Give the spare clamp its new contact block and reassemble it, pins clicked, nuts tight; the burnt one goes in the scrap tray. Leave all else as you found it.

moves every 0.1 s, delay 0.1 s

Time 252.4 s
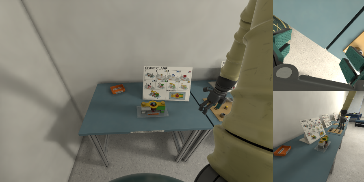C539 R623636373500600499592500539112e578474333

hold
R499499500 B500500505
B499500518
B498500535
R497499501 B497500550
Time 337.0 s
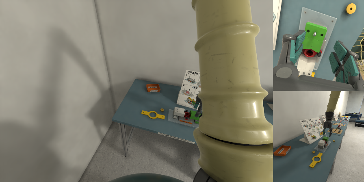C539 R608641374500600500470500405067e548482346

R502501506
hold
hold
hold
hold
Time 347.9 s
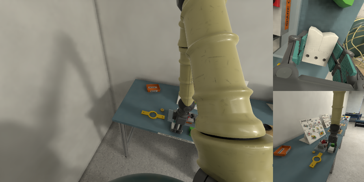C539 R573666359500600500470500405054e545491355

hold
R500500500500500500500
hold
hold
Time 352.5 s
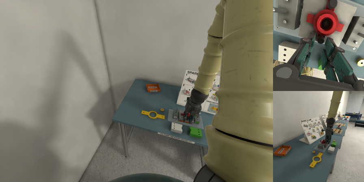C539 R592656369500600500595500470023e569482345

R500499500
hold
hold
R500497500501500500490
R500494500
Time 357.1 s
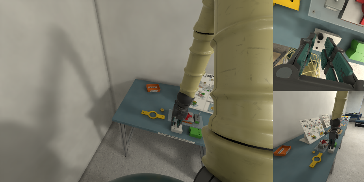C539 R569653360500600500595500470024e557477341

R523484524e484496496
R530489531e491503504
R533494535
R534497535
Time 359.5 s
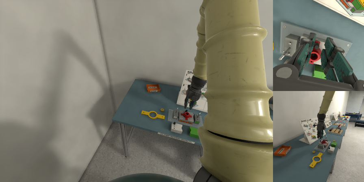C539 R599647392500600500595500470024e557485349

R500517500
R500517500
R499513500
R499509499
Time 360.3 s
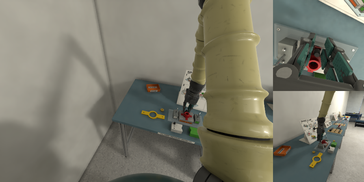C539 R599656393500600500595500470024e561490354

hold
hold
hold
hold
hold
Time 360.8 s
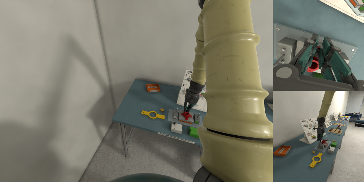C539 R599656392500600500595500470013e561490354

R499497500
R499494500
R499490500
R499486500
R499484500
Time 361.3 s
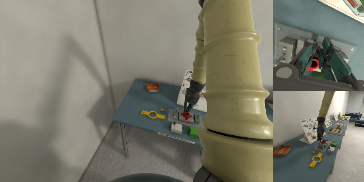C539 R599654392500600500595500470013e560489353

R499485500
R500487500
R501487499
R502485493
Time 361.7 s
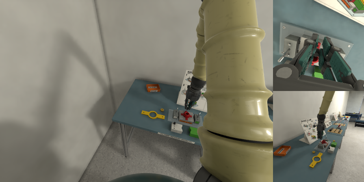C539 R599648392500600500595500470013e558486350

R503484486
R505485474
R509488462
R511494456e516484480
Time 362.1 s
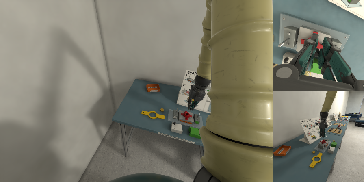C539 R601641384500600501595500470013e558480344

R512500454
R511508455
R510516458
R508523467
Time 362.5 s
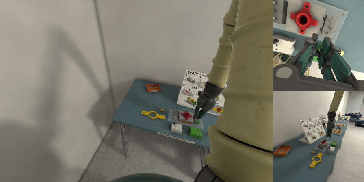C539 R606643365500600501595500470013e569474336

R506527477
R503523488
R501515496
R499506499
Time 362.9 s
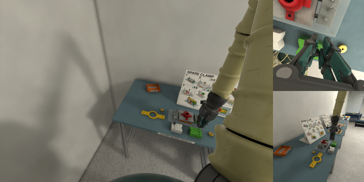C539 R608653357500600500595500470013e584478336

hold
R499499499
hold
hold
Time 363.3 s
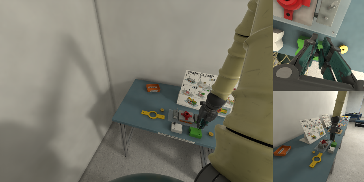C539 R608654357500600500595500470013e585480337

R499502500
R499503499
R499504499
R500504500
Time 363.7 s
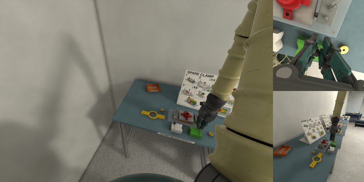C539 R608655356500600500595500470013e586480338

R500505500
R499505500
R499506500
R500505500
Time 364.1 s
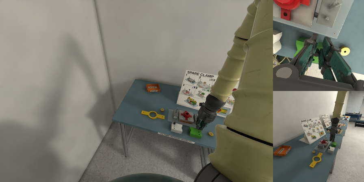C539 R608657356500600500595500470013e588482339

R500504499
R500503499
hold
hold
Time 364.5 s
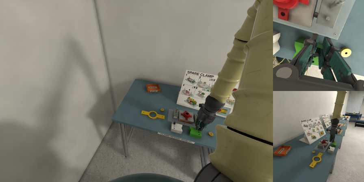C539 R608659356500600500595500470013e590484340

hold
R500499500500500500511
hold
hold
R499500500
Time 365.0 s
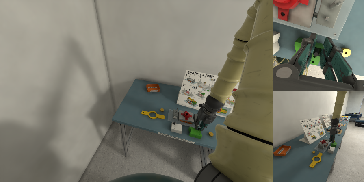C539 R608659356500600500595500470025e590484340

R499499500
R500495499
R500490499
R499486499
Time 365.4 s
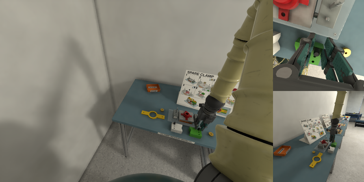C539 R608658356500600500595500470024e589483339

R498485501
R495482507
R491481515500500500520
R485481528
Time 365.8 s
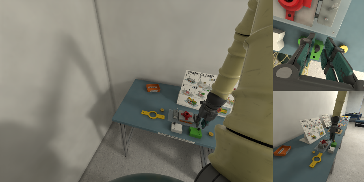C539 R607652358500600500595500470024e583478337

R479485538e451499512
R477491542e453505516
R478497539e464508516
R486501528e481508512
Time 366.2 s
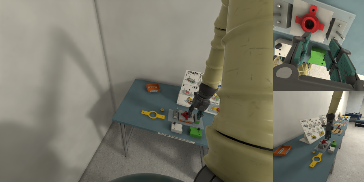C539 R600646372500600500595500470044e564477341

R492504516
R496504506
hold
hold
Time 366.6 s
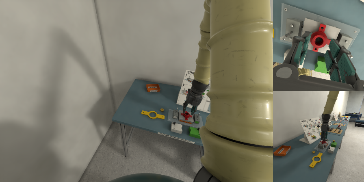C539 R595647381500600500595500470044e558481345

hold
hold
hold
R500508500
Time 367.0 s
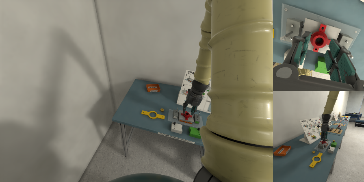C539 R595647380500600500595500470044e558480345

R501517500
R501519500
R500515501
R499508500
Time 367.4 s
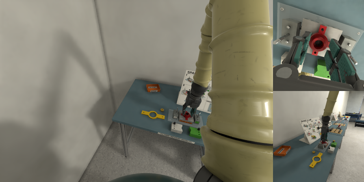C539 R596653380500600500595500470044e562484348

hold
hold
R500499499500501500482
hold
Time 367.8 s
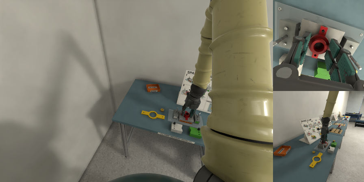C539 R596655381500600500595500470044e564485349

R499499500500500500500
R499500500
hold
R500500500500500500494
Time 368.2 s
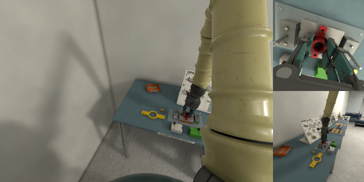C539 R595655381500600500595500469031e563485349

hold
hold
R500497499
R500493499
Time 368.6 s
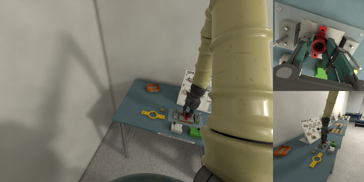C539 R595655381500600500595500469030e563485349

R500489500
R499486500
R499486499
R499489499
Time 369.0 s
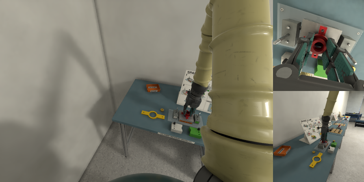C539 R596651381500600500595500469030e561483347

R500494500
R500497500
hold
hold
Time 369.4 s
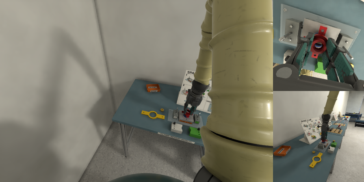C539 R596648381500600500595500469030e559481345

R501493499
R504486498
R514477495
R526472491
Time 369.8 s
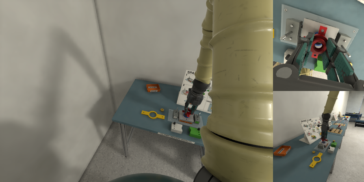C539 R596645380500600500595500469030e558479343

R540477487
R548487484e525495491
R552499484e532502497
R551508484
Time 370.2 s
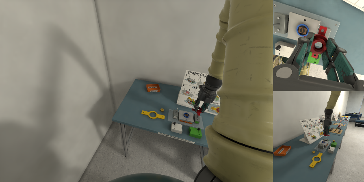C539 R612636375499600501595501469030e566474337

R548518484
R545526485
R537536488
R527543492
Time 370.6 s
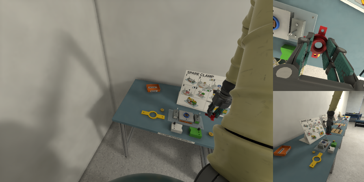C539 R633643369499600500595501469030e585479337

R514541496
R505535498
R499524499
R498514499
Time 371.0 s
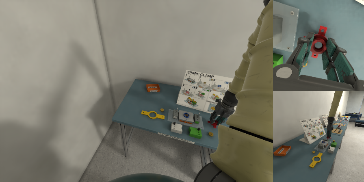C539 R640660366499600500595500470030e600491342

R498507500
R499504499
R500502500
hold
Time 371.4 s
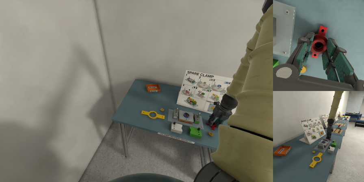C539 R640664366500600500595500469030e604494344

hold
hold
R499500499500500500514
hold
